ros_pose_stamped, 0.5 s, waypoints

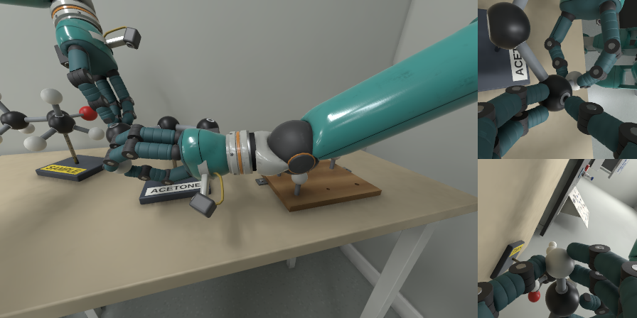R 422 170 921, -2 99 -11, -54 9 84, 18, tips 0 -18 145, 12 17 146, -12 18 146. L 475 211 978, -39 -39 -83, -88 -11 47, 14, tips 0 15 145, 12 -16 146, -12 -15 146. Base. Head 2 24. Camera 198 3 1030, 91 3 -40, 4 -100 0
right_pose: {position: {x: 0.4215, y: 0.1702, z: 0.9206}, orientation: {x: -0.217, y: 0.714, z: 0.640, w: 0.180}}
right_gripper: {position: 0.0175}
right_thumb: {thumb_x: 0.0000, thumb_y: -0.0176, thumb_z: 0.1452}
right_index: {index_x: 0.0115, index_y: 0.0166, index_z: 0.1460}
right_middle: {middle_x: -0.0115, middle_y: 0.0175, middle_z: 0.1458}
left_pose: {position: {x: 0.4752, y: 0.2108, z: 0.9776}, orientation: {x: 0.743, y: -0.603, z: -0.033, w: 0.287}}
left_gripper: {position: 0.0137}
left_thumb: {thumb_x: 0.0000, thumb_y: 0.0152, thumb_z: 0.1451}
left_index: {index_x: 0.0115, index_y: -0.0157, index_z: 0.1460}
left_middle: {middle_x: -0.0115, middle_y: -0.0154, middle_z: 0.1464}
base: {forward: 0.0000, left: 0.0000, turn_left: 0.000}
head: {pan: 0.036, tilt: 0.416}

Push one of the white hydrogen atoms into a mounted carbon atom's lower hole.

right_pose: {position: {x: 0.4349, y: 0.1759, z: 0.9301}, orientation: {x: -0.215, y: 0.713, z: 0.641, w: 0.184}}
right_gripper: {position: 0.0023}
right_thumb: {thumb_x: 0.0000, thumb_y: 0.0167, thumb_z: 0.1240}
right_index: {index_x: 0.0115, index_y: -0.0103, index_z: 0.1330}
right_middle: {middle_x: -0.0115, middle_y: -0.0105, middle_z: 0.1327}
left_pose: {position: {x: 0.4623, y: 0.2043, z: 0.9671}, orientation: {x: 0.739, y: -0.605, z: -0.040, w: 0.292}}
left_gripper: {position: 0.0103}
left_thumb: {thumb_x: 0.0000, thumb_y: 0.0154, thumb_z: 0.1450}
left_index: {index_x: 0.0115, index_y: -0.0113, index_z: 0.1471}
left_middle: {middle_x: -0.0115, middle_y: -0.0110, middle_z: 0.1465}
